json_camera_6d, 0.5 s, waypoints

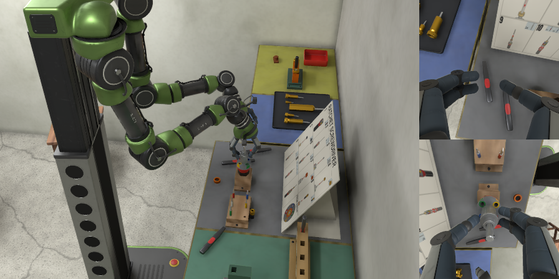R 133 57 1888, 0 79 62, -100 -2 2, 32, tips 0 -25 145, 12 24 146, -12 24 147. L 190 -48 2049, 59 65 48, -4 62 -78, 32, tips 0 25 130, 12 -24 131, -12 -24 131. Base. Camera 2223, -2 -78 -62
{"right": {"position": [0.133, 0.057, 1.888], "rotation": [-0.033, 0.617, -0.787, -0.999, -0.023, 0.024], "gripper": 0.032, "thumb": [0.000, -0.025, 0.145], "index": [0.012, 0.024, 0.146], "middle": [-0.012, 0.024, 0.147]}, "left": {"position": [0.190, -0.048, 2.049], "rotation": [0.807, -0.442, -0.392, -0.039, 0.622, -0.782], "gripper": 0.032, "thumb": [0.000, 0.025, 0.130], "index": [0.012, -0.024, 0.131], "middle": [-0.012, -0.024, 0.131]}, "base": [0.000, 0.000, 0.000]}

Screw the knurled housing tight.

{"right": {"position": [0.135, 0.056, 1.887], "rotation": [0.423, 0.558, -0.714, -0.906, 0.275, -0.322], "gripper": 0.034, "thumb": [0.000, -0.025, 0.145], "index": [0.012, 0.025, 0.146], "middle": [-0.012, 0.024, 0.147]}, "left": {"position": [0.190, -0.048, 2.049], "rotation": [0.807, -0.441, -0.392, -0.039, 0.623, -0.782], "gripper": 0.032, "thumb": [0.000, 0.025, 0.130], "index": [0.012, -0.024, 0.131], "middle": [-0.012, -0.024, 0.131]}, "base": [0.000, 0.000, 0.000]}
